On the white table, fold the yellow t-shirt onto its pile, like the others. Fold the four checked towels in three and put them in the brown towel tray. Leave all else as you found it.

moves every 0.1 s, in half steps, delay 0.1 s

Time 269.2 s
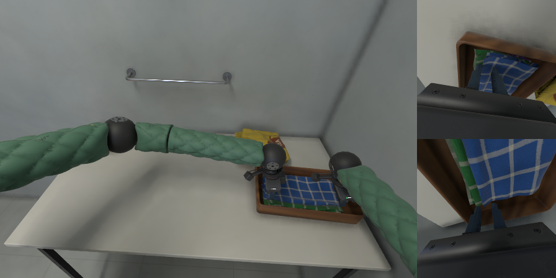C540 R631670371535594501512494599026e592588247 L567670379521598504512494599023e428604386

R482440501503500499500 L482440501503500499505
R477438503 L477440503
R476440505502500501504 L476442505502500501500
R480448506502500501500 L479448504502500501500
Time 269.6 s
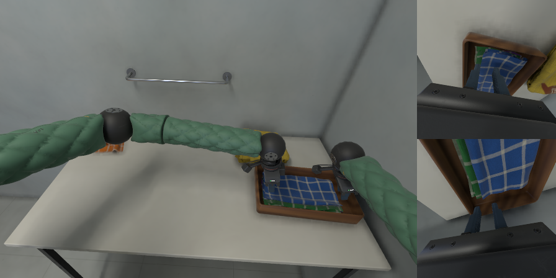C540 R628658371535594503512492599030e593584245 L563658379522597505512492599028e425598390

R482458505 L482458505
R486468502 L485468504
R488474501 L488474501500500500503
R491484500 L494484499
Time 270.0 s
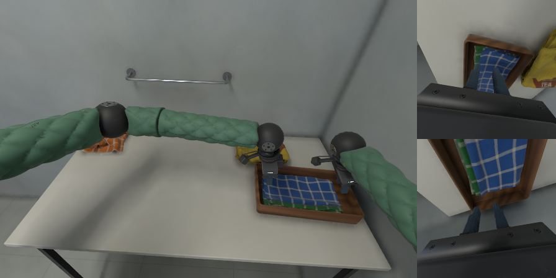C540 R625650372535594504512492599030e593581245 L560650380521598506512492599028e422594393

hold
hold
hold
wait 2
R483492503502500501500 L482494501501498498500
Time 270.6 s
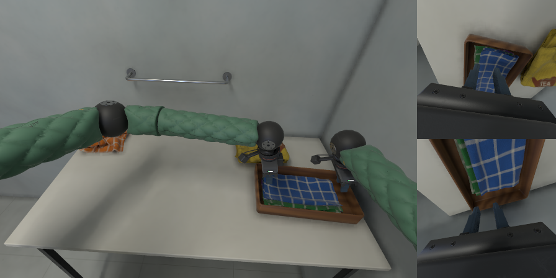C540 R625650373535594504512492599030e593581245 L560649380521598506512492599031e422594394

R466490507501500503500e496502524 L465492504501494498500e485500509
R449486512500500504500 L449488510500490500500
R435484517500498504500 L438484512498488499500
R420486521501498507500 L423484516499484497500
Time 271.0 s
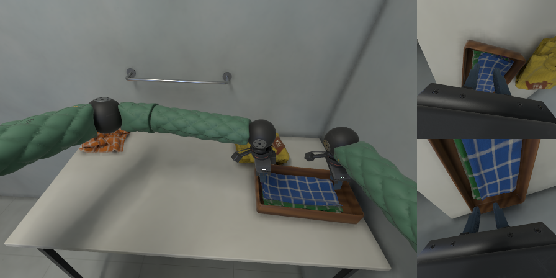C540 R617648375533594504512491599030e593580246 L552648382522597507507491599031e416593397

R408484525500498509503 L413484518499482497500
R400482528500498511500 L404484519498480499500e424504528
R393482529500498511500 L396484522498478499503e415502528
R388484529501500512500 L394484523498478499500e412504524
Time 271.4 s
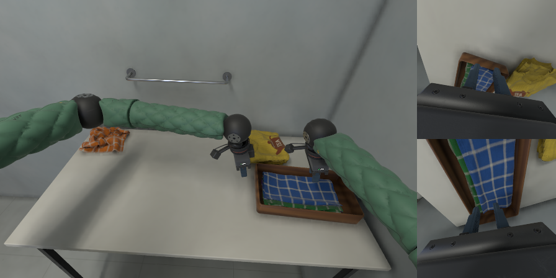C540 R598645381526596505511492599033e592580251 L534645386522597509493492599031e399593404

R386486530501500512500 L392488522498478499500e410508521
R390490530501498512500 L396490522498480499500e409508517
R389492532501498512500 L395492525499478497500e407508513
R392494531500498511500 L395494523499478497500e406510509
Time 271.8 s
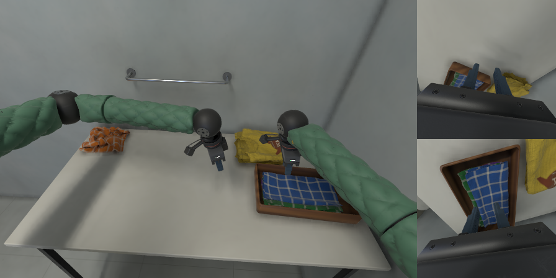C540 R574643388518598506511491599033e590582259 L511643392522597512477493597034e378593410

R390496530500498511500 L395498523496476498500e408510505
R390498530501498512500 L397498524496476498500e410506501
R390498530501498512500 L395498523498476499500
R388498529501498512500 L395500523498476499500
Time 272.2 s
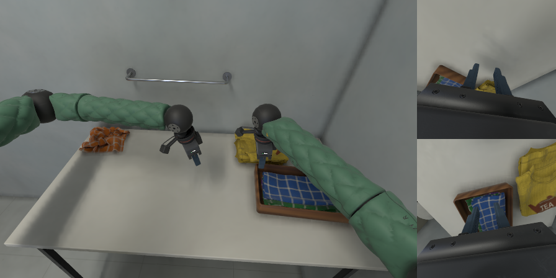C540 R551643395510599507510492599033e586585269 L489643398522597514460496591034e356594412

R388500529501498512500 L395502525499476497500
R389502532501498512500e464516565 L394502527499476497500
R388502531501498513503e461518568 L394502527498476499500e403496483
R388500531501498513500 L395502525498476499500e406494480
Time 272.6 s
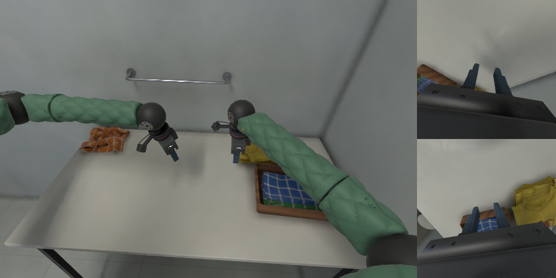C540 R528644402501600508509492599033e580588281 L467644404521596517444497583034e333595410

R393502529501498512500 L397504524499476497500e404496475
R392504531501498512500 L398504527499476497500
R390504530501498512500 L398502527499476497500
R393504529501498512500 L401504526498476499500
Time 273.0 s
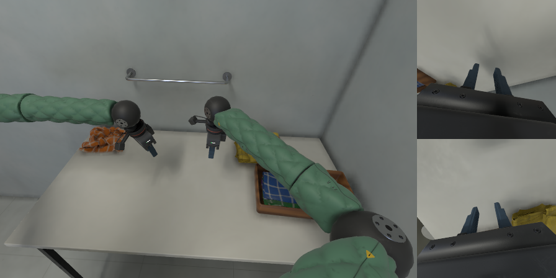C540 R504645410493599509509492599036e572591294 L445645410519596520430499572034e310593404

R392504531503498512500 L398506527498476499500
R394506532503498512500 L404504525499476497500e420484462
R394506532501498513500 L403504527499476497500e419478460
R394506532501498513500 L402506528498476499500
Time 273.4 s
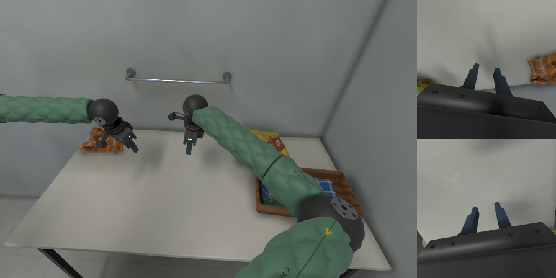C540 R481647417484598510508492599036e562596306 L423647417517596522418502558034e290590396

R396506532501498512500 L405506527498476499500
R396508532501498512500 L407508526499476497500
R394508536503498512500 L404508529499476497500
R396510537502498510500 L406510528499480497500
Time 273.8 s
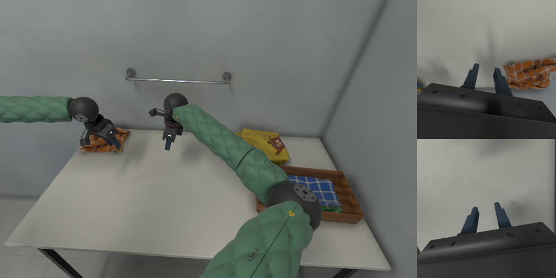C540 R458649425475596509507492599036e549601317 L402649424515596523409504542034e273585386

R399512536501500507500 L410512530498484499500
R398518538501500507500 L410518530498486499500
R400522538503498508500 L412524531500486500500
R401526539503498508500 L415526532501484498500e467484466
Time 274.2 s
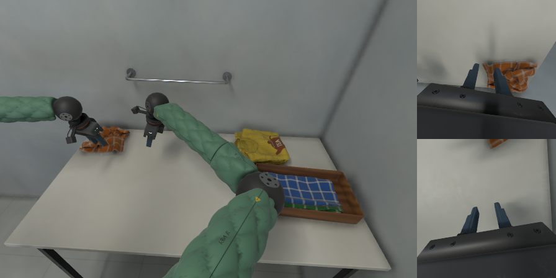C540 R436653434469595510507492599036e534605328 L383653431513596524405506531034e260581375

R406526539501500507500 L418530531501484498500e470484469
R405530541501500507500 L417532533500486500500e476488474
R403534540503500508500 L418536531498486499500e481490478
R413530538503500508500 L425532530499486497500e488494484
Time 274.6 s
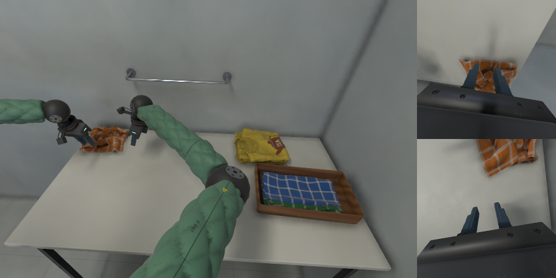C540 R415660444464593510507492599036e515609337 L365661439512596525402507520034e251577366

R418530536501498507500 L431532528500488500500
R429526532502498505500 L441528524500490500500
R441520524502500505500 L452522520500490500500
R457514518 L463516514501492498500
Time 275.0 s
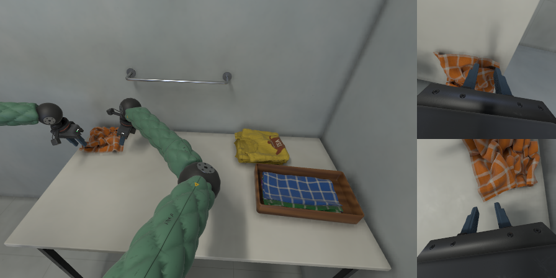C540 R399667452460591510506492599036e497612343 L351668445510596525401508511034e247574362

R470510513 L474510508500496500500
R484502506502500501500 L487504505500498500500
R496498500
hold
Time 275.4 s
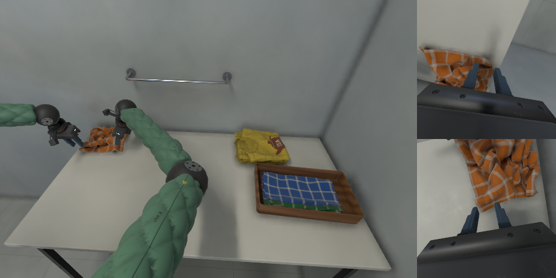C540 R393669455459590511506491599036e489613345 L346671448510596525401508508034e246574360

hold
hold
hold
R502496495 L502496495
R505496494
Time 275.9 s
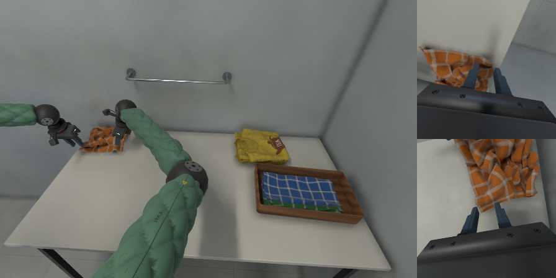C540 R393669455459590511506491599036e489613345 L346671448510596525401508508034e246574360

hold
hold
hold
R498500499498498499500 L504498500501494503500
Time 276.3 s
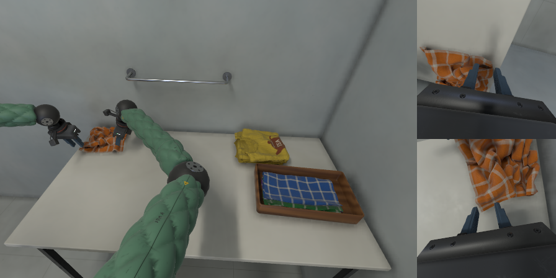C540 R393669455459590511506491599036e490613345 L346671447510596525401508508034e246574360

R496504500497496501500 L508502501501490503500
R494512504496492500500 L512508503500484504500
R496518505495490498500 L512514503499480506500
R494518504493490497500 L512516503499476506500
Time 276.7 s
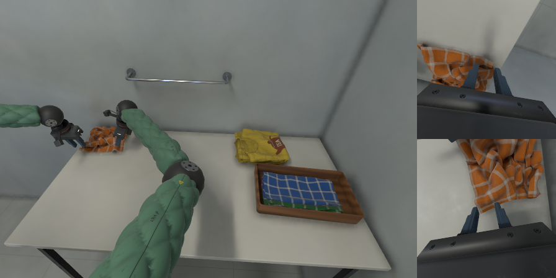C540 R392672456458591506502494600036e486613345 L348672448505596526400505499034e248576362

R495518502494490499500 L512516503501476507500
R496518500494492499500 L507516503501482507500
R496520498496494500500 L505518502500488504500
R498520499498496499500 L504520502499490502500
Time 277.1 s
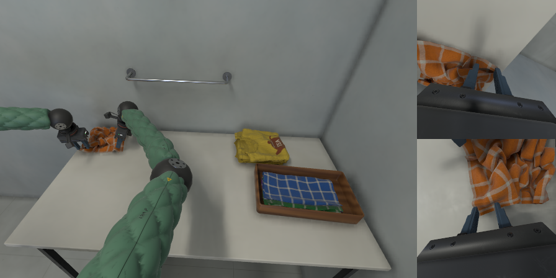C540 R391677457459591499495499600036e478612347 L350677450497596526401501485034e252580367

R499520497 L504520502499494502500
R499514497 L504516502501496503500
R499510497500498500500 L502510501
L501502498500498500500
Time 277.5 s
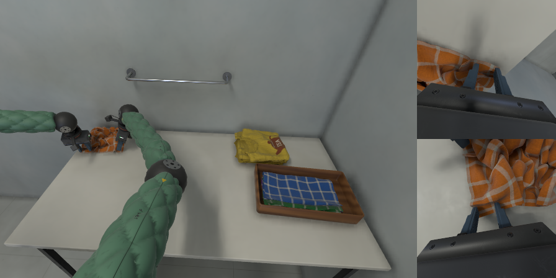C540 R390681457459591498494500600036e474614347 L350681450494596526402500480034e255583369

L499498497
R502496496
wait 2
R502498496 L501498498
R502500496 L501500498
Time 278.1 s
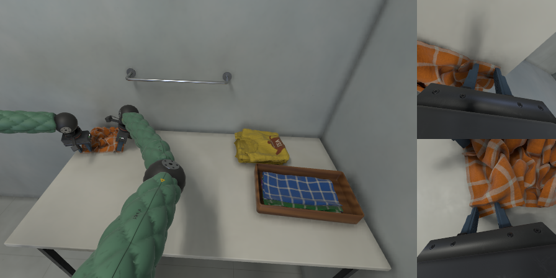C540 R390682457459591497493500600036e473614347 L350682450494597525402500479034e255583370

R500500496 L501502498
R500500496 L501502498
R500500496 L502502496
R502502496 L502500496
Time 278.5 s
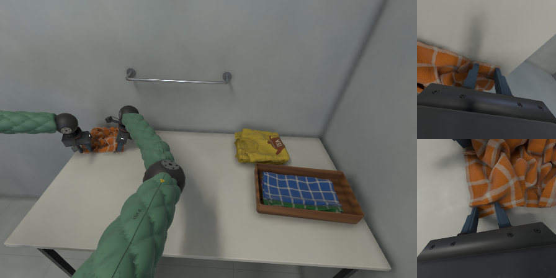C540 R390683457459591497493500600036e473614347 L350683451494597525402500479034e255583370

L501502498
hold
hold
R501502498500500500495 L501502498500500500495
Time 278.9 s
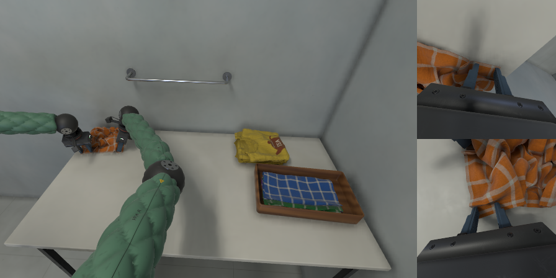C540 R390683457459591497493500600036e472614347 L350683451494597526402500479034e256584370

R502502496 L500502496
R501502494500500500492 L501502494500500500490
R501500492
R501500492500500500495 L501502494499500502496
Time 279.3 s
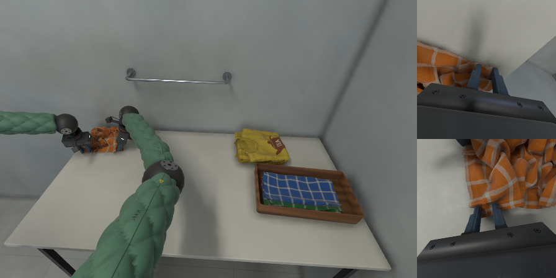C540 R390683457459591497493500600026e472614347 L350683450495597526402500479024e255584370

L501502492
R501502492501500498495 L501502492500500500495
L501502492
R501500492500500500495 L501502494500500500495
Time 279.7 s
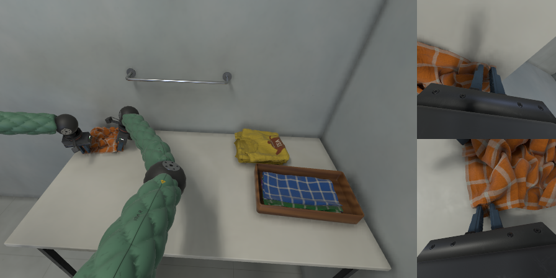C540 R390683456459591498493500600016e473615347 L351683450494597526402500479015e255584370

L501502494
R503500493500502500495 L499502493499500502495
R503502493500502500495 L500502491499500502495
R503502493
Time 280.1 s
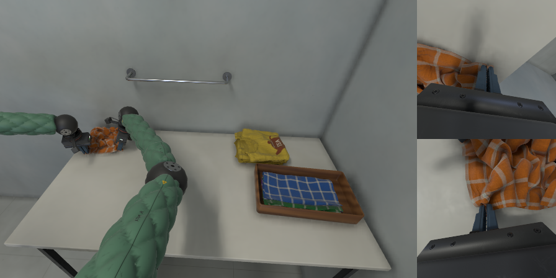C540 R390683455459591498494500600004e474615346 L351683449494596526402500479003e255584370

hold
L500502496
hold
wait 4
R502490490 L500490496498502499500
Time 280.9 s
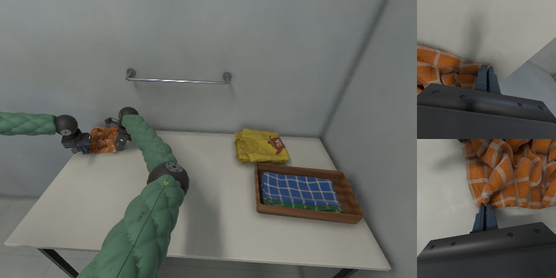C540 R390683455459591498494500600004e475615346 L351683448494596526402499479003e255584370

R502478486503502499500 L500478496495504498500
R504464480505506498500 L499462497494504495500
R506452476505508498500 L500450496492506494500
R506442472507508499500 L500442496489508495500
